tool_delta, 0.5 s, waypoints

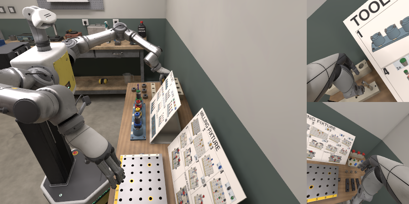R -143 441 322, 0 100 0, 86 0 -51, 104, tips 9 -10 133, 25 112 135, 7 113 135, -11 113 131. L 103 618 1178, 5 100 1, -99 5 -11, 22, tips 14 -24 134, 16 -77 136, 7 -47 80, -11 -43 71. Base. Camera 735, 0 55 84, 100 0 0

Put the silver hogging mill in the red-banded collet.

R500500500 L501501530500500500493t501495500i500507500m500500500r500500499 B500500500
